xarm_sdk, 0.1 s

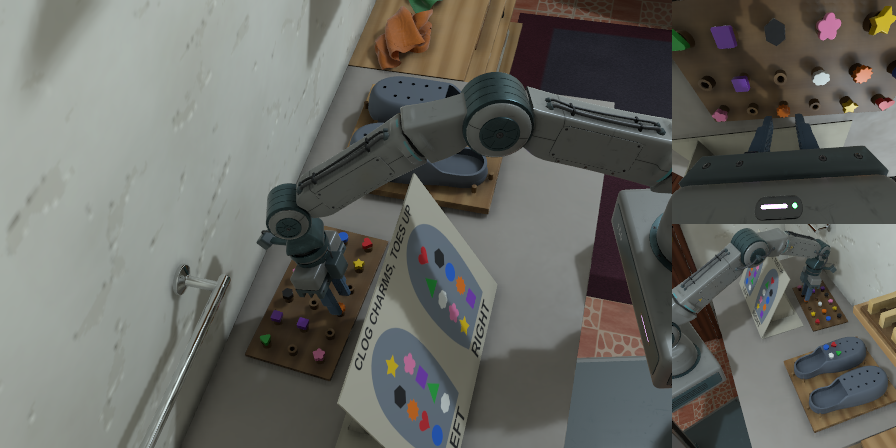R 668 35 53, -28 11 -96, -34 -94 -1, 32. Base. Camera 564 864 1272, 7 -63 -77, -100 -1 -8
arm.set_servo_cartesian([667.8, 35.2, 52.8, -179.4, 17.2, -19.6])
arm.set_gripper_position(244)
base.move(0.0, 0.0, 0.0)

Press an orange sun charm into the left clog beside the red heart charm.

arm.set_servo_cartesian([668.1, 35.3, 38.8, -179.5, 17.2, -19.6])
